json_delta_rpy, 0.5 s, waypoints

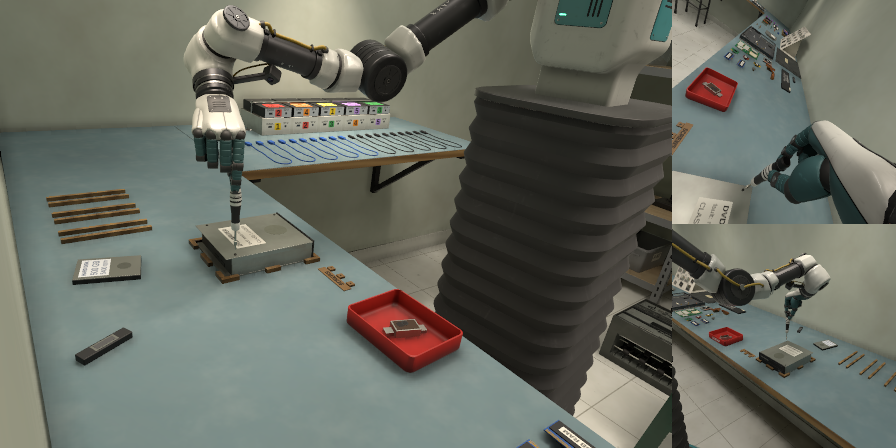R 579 -269 968, 4 14 -99, 40 90 15, 2, tips 22 37 124, 18 63 126, 6 45 63, -10 43 56, -21 38 54. Base. Camera 968 363 1226, -65 -65 -40, -73 67 9

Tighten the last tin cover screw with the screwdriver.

{"arm": {"position": {"x": 0.8, "y": 1.4, "z": 1.9}, "rotation": {"roll": 0.1, "pitch": 0.2, "yaw": 10.7}, "grip": 0.00, "thumb": {"thumb_x": 1.1, "thumb_y": 22.3, "thumb_z": -8.7}, "index": {"index_x": 2.0, "index_y": -23.4, "index_z": -9.2}, "middle": {"middle_x": 0.0, "middle_y": -1.7, "middle_z": 1.3}, "ring": {"ring_x": -0.2, "ring_y": 0.1, "ring_z": -0.3}, "little": {"little_x": 0.9, "little_y": 0.3, "little_z": -0.1}}}
